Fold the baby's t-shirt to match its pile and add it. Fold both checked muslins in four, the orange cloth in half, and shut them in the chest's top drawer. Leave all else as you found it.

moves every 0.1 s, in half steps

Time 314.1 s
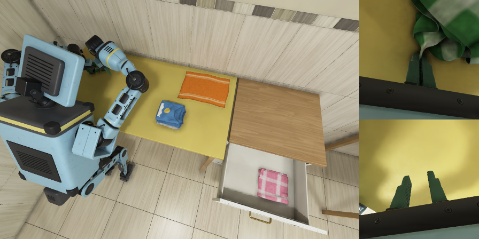C565 R390700431502600507570494571031e446662379 L327740466501600505600498504002e258674430

R484508521504500505500 L492480495500514500500
R468514539509500508500 L481458492500526500500
R462516544509500508500 L474458493500530500500
R462516544509500508500 L472470491499532502500
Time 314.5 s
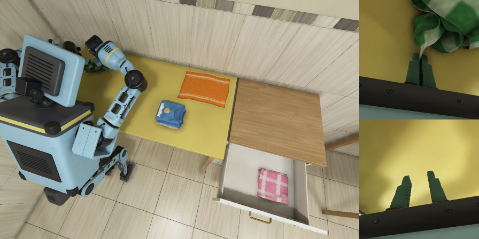C565 R384703438497599511571494571031e443664382 L324734465502600505599499488002e253672429

R462518544506502509500 L471478493501534503500e476488489
R463518543505502508500 L470482495501534503500e474488488
R461518542506502506500 L470486495499534502500
R461518542506502506500 L468486494499534502500
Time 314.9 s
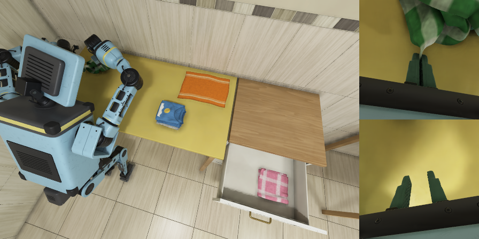C565 R376707447492599515572495569031e436667388 L317730463502600505593500463002e247671426

R463520543507502507500 L467488495499534502500
R464520541507502507500 L466488497499534502500
R462520540506502506500 L466490494499534502500
R462520537505502508500 L464492493499534502500
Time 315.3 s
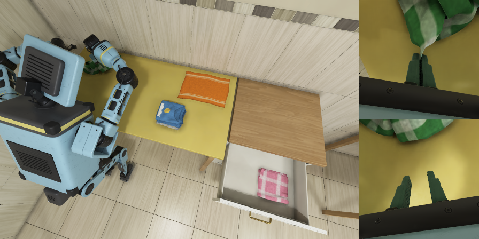C565 R368711456487597519573496568031e428670392 L310728462501600504580501441002e241671424

R460524536505502508500 L464494493499534502500
R461524534506502506500 L464494493499534502500e470500483
R461526534506502506500 L460494491499534502500e470496480
R461528534506502506500 L458494487496534502500
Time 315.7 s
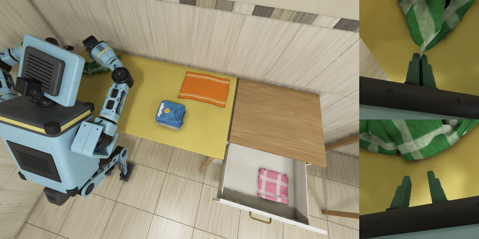C565 R359716464482596522574498567031e420674395 L301726460501600503562502422002e234672420

R461528534506502506500 L457496486494534501500
R463526531506502506500 L460496488496530502500
R476516518 L474498493499520502500
hold
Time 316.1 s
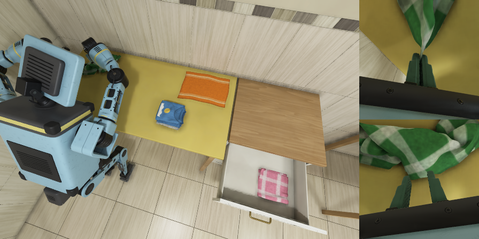C565 R351722470479594525575499566031e412678398 L293725458500600500544500410002e228673416

R502500501
hold
hold
hold
hold
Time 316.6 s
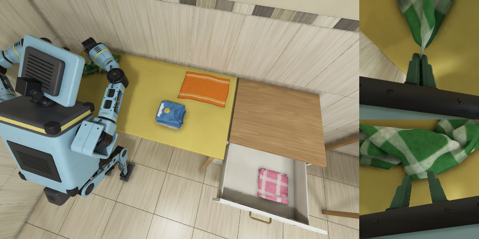C565 R352722470479594526575499566031e412678398 L293725458500600500544500410002e228673416

hold
hold
R488516507505494508500
R479532515512488515497
R476540518515486517500e520534499
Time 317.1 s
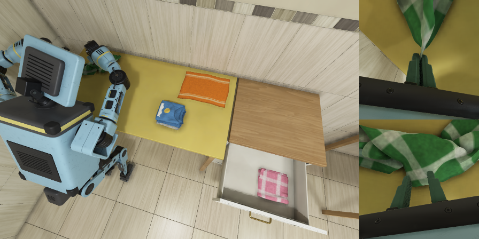C565 R349726473471591530571500570028e414682398 L293725458500600500544500410002e228673416

R479540515515488517500
R482540510515488514500
R487540508513490513500
R494542506507494507500
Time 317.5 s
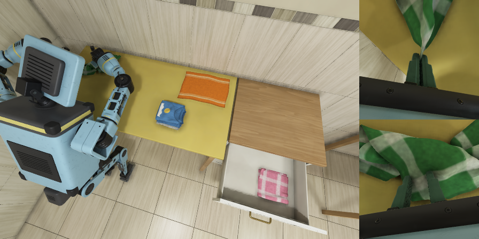C565 R345735475459584535566500575028e418690397 L294725458500600500544500410002e228673416

R495542504
R487528508501498503500
R478510512504498505500
R474508514504498505500
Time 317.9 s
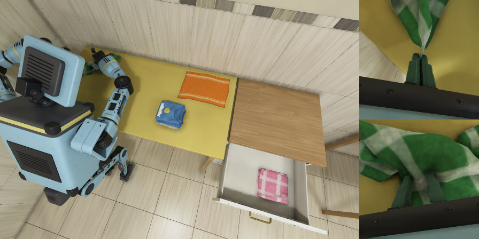C565 R342739477457582537564500576028e416693398 L294725458500600500544500410002e228673416

R473508516502498504500
R474508514502498504500
R473508516504496505500
R473506516504496505500
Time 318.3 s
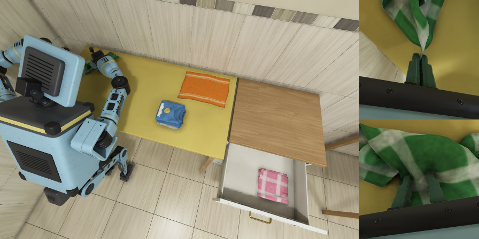C565 R337739480452579538563500578028e411695398 L294725457500600500544500410002e228673416

R473508516504498505500
R473508516505498503500
R475504513503498502500
R489490502
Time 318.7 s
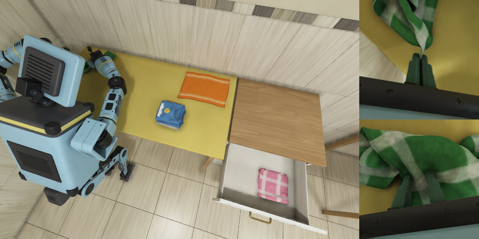C565 R332738483450577539561500579028e405696399 L293725458500600500544500410002e228673416

R507474493
R519466486498502496500
R522468481494502494500
R524474478490504489500
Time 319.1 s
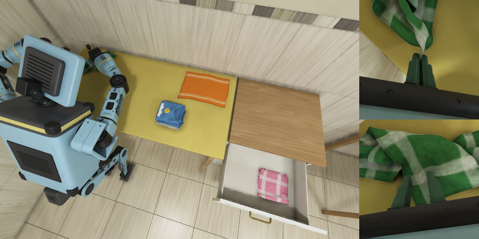C565 R336732479453580538562500578028e410692399 L294725458500600500544500410002e228673416

R527478472489506488503
R528480468489506488500
R531484467489504488500
R519490479494502491500
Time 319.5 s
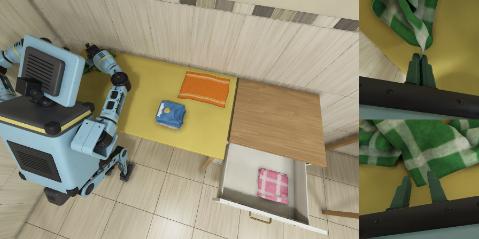C565 R342728473462586533565500576031e414686398 L294725458500600500544500410002e228673416

hold
hold
hold
hold
hold
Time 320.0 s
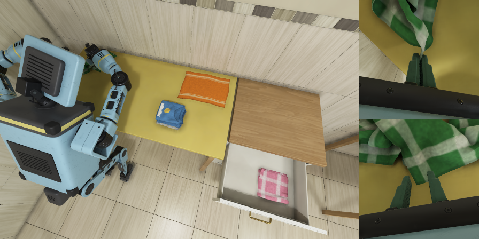C565 R342728472462587533565500576031e415685398 L293725458500600500544500410002e228673416

R496508502496488495500
R492516505494476491500
R491522503492472490500
R493524503493474488500
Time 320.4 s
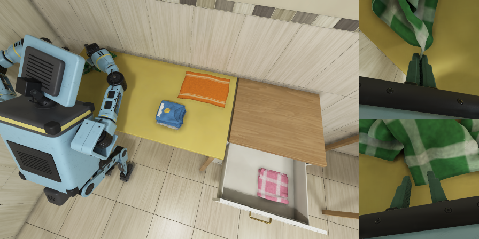C565 R340732473463590523552500586031e408687399 L293725458500600500544500410002e228673416

R496526502493476488500
R497530501494478491500
R499536502496486495500
R499536502
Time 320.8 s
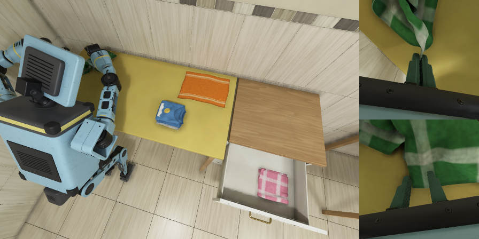C565 R340739474466593514540501592031e399690400 L293725458500600500544500410002e228673416

R500522500
hold
hold
hold
R499504497500500500493
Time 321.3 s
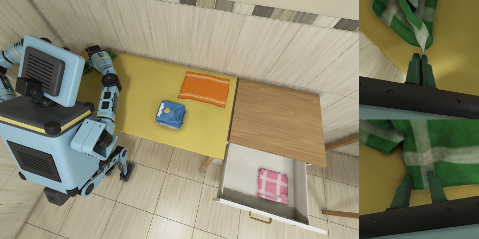C565 R340740474466593515540500592031e399691400 L293725458500600500544500410002e228673416

R498504496500500500490
R498504496500500500494
R498504496500500500492
R499504494
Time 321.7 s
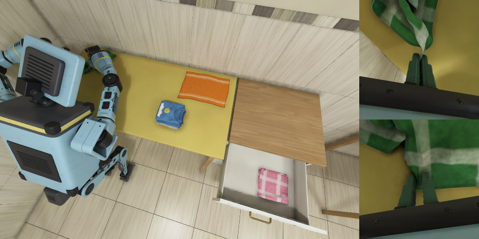C565 R339740473465593515540500592013e400691400 L293725458500600500544500410002e228673416

R499504494500500500494
R499504494500502500494
R497504493
R498504496498500499495
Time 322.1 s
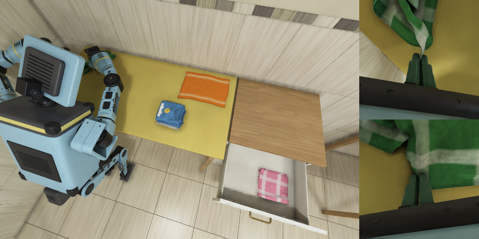C565 R339740472465593516541500591004e402691399 L293725458500600500544500410002e228673416

hold
hold
hold
hold
R514482490503500499500 L502484504502508501500
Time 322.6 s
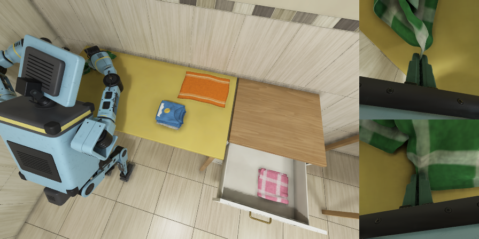C565 R339740471466593515540500592002e401691400 L294725458500600500544500410002e228673416

R528458482506498499500 L506468506506516502500
R536444481508496498500 L511460505508518503500
R535446480506498499500 L514460504508518503500
R536448481506498499500 L513460506508518503500
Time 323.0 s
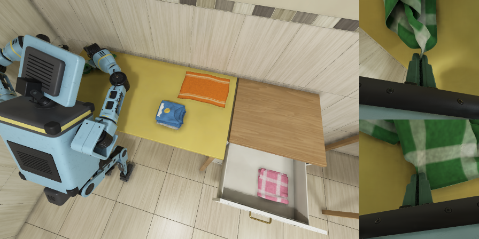C565 R346730467467592519539495592002e414685398 L296717459499600506533506406002e230670417

R539448480507498497500 L513460506508516503500e512474500
R539450480507498497500 L517460506508516503500
R540452478507498497500 L520460506509516504500
R542454479509500497500 L520462506508516505500
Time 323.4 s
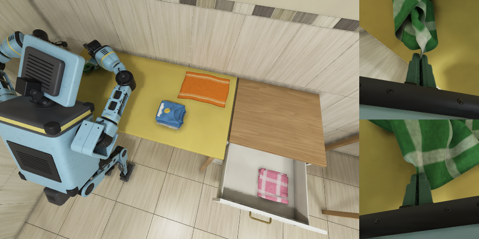C565 R354719463468592524537489592002e425679395 L299708460497599512520513403002e233665417

R542454479509500497500 L523460505508516505500
R542452479507498497500 L527458506509516504500
R543452478507498497500e542472475 L528460504511518505500
R545454479509498497500e546468470 L528460504510516507500
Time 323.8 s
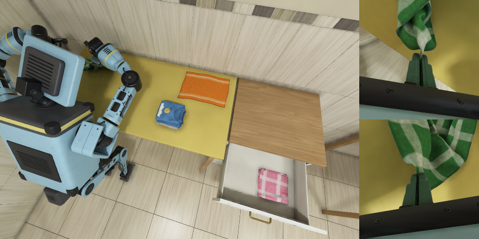C565 R364708458470591530537482591002e435674390 L305700461495598520507520402002e238661419

R545456479509500497500e543474471 L530458505508516505500
R545454479507500497500 L531460503509516504500
R544454481507498497500 L529462502509516504500
R542454482508498498500 L529460502509516504500
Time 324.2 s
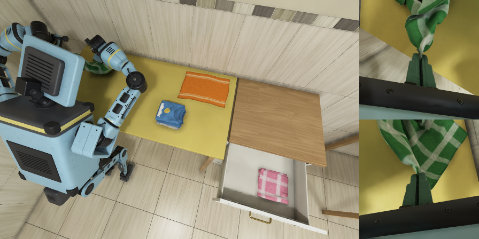C565 R374698454472589535536475590002e444669384 L311691462494596527495527404002e244656420

R544452483509500497500 L531460503509514504500
R544454483508500495500 L529462502511510505500
R544452483508500495500 L529460502512508503500e527472496
R544452483510500495500 L529460502511508502500e526470493
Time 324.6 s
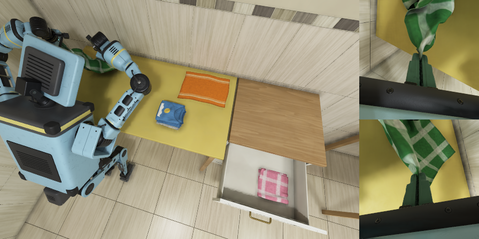C565 R384688450474587541535469588002e451665377 L318682462494593535486534407002e250651420

R544452483510500495500 L531460501511508502500
R545450486510502495500 L531460501512506503500
R545452486510502495500 L531460501512506503500
R545450486510500495500 L532460502512508503500
